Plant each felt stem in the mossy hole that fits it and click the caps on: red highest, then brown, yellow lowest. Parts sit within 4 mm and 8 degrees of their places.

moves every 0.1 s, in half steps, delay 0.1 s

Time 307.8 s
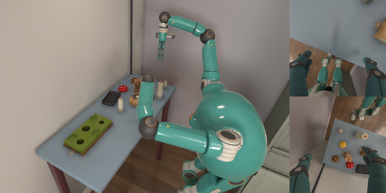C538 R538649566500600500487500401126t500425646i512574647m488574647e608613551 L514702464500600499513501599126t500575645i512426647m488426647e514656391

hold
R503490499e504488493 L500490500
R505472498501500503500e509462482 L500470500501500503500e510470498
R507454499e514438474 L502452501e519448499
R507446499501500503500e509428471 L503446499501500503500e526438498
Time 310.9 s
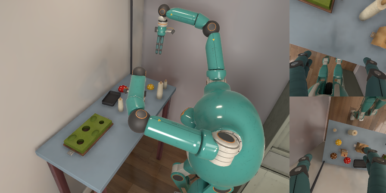C538 R535637556499600500476500403126t500425646i512574647m488574647e600593522 L499690457500600499523501597126t500575645i512426647m488426647e498640382

B526536474
B527537473
B527537473
B527537473
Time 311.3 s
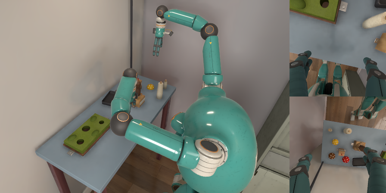C538 R531637549499600500470500405126t500425646i512574647m488574647e595593512 L489690453500600499530501595126t500575645i512426647m488426647e484640379

B527536474
B526535474
B524534475
B523532477
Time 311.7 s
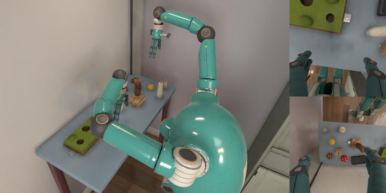C538 R527637542499600500462500408126t500425646i512574647m488574647e587593499 L477690449500600499538501593126t500575645i512426647m488426647e466640376

B522530478
B520528480
B518525482
B515521485
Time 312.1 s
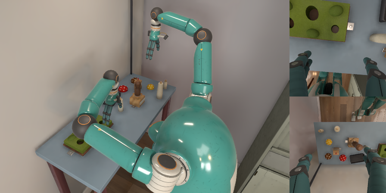C538 R523637536500600500456500410126t500425646i512574647m488574647e581593489 L466690447500600499544501590126t500575645i512426647m488426647e451640375

B513517487
B510514489
B507511492
B504507496
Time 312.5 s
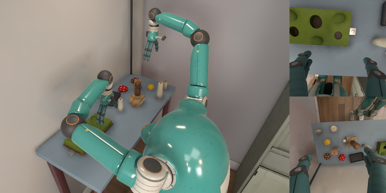C538 R520637532500600500452500412126t500425646i512574647m488574647e576593484 L460690446500600499548501588126t500575645i512426647m488426647e442640374

hold
hold
hold
R509510500500492500500t500508500i500492500m500492500e518508509 L494478490
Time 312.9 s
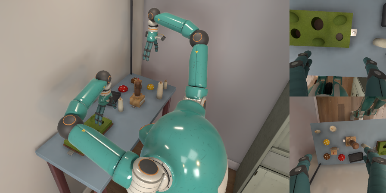C538 R520637531500600500451500413126t500425646i512574647m488574647e575593482 L459690445500600499548501587126t500575645i512426647m488426647e440640374

R516518495500480500500t500512500i500488500m500488500e534514516 L485456474
R524526493500468500500t500511500i500489500m500489500 L473446449
R531536494500458500500t500509499i500490499m500490499 L463450430
R530540495500452500500t500507500i500489500m500489500 L454460416e469472418
